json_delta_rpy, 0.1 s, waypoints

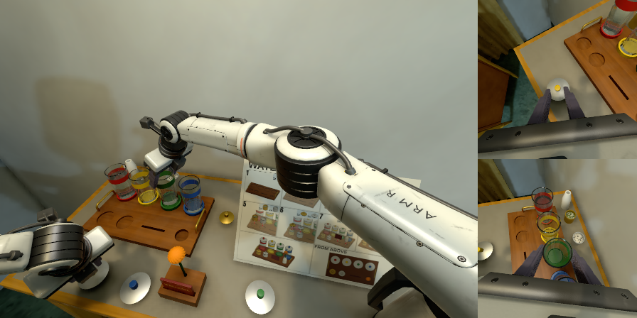R 681 101 145, 38 33 -87, 66 -75 0, 67. L 468 291 67, 35 31 -88, 66 -75 -1, 33. Base. Head -14 38. Camera 154 -21 592, 77 -19 -61, -24 -97 0

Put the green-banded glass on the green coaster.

{"right": {"position": {"x": -0.3, "y": 0.0, "z": -5.5}, "rotation": {"roll": 0.0, "pitch": -0.1, "yaw": 0.0}, "grip": 0.45}, "left": {"position": {"x": 0.1, "y": -0.1, "z": 0.7}}, "head": {"pan": 0.3, "tilt": -0.1}}
